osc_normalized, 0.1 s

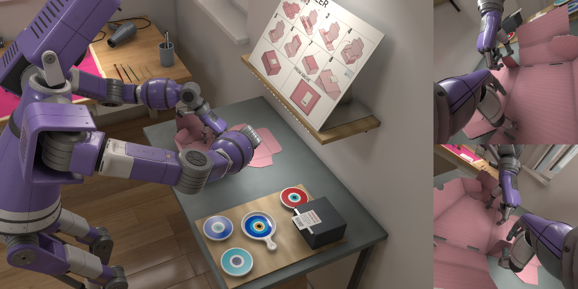R 603 -57 835, 3 7 -100, 34 94 7, 8, tips 18 32 105, 18 66 106, 6 44 69, -10 41 61. L 575 58 817, 1 0 -100, -62 79 -1, 43, tips 14 -4 124, 15 -80 125, 6 -43 74, -10 -40 65. Base. Camera 45 -1029 1891, 33 67 -66, 90 -44 0

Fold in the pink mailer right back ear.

[-0.005, -0.012, 0.000, -0.030, -0.048, 0.016, 0.96, -0.005, 0.007, -0.002, -0.005, -0.007, -0.003, 0.000, 0.000, 0.000, 0.000, 0.000, 0.000, 0.000, 0.000, 0.000, 0.000, 0.000, 0.000, 0.09, 0.000, 0.000, 0.000, 0.000, 0.000, 0.000, 0.000, 0.000, 0.000, 0.000, 0.000, 0.000, 0.000, 0.000, 0.000]
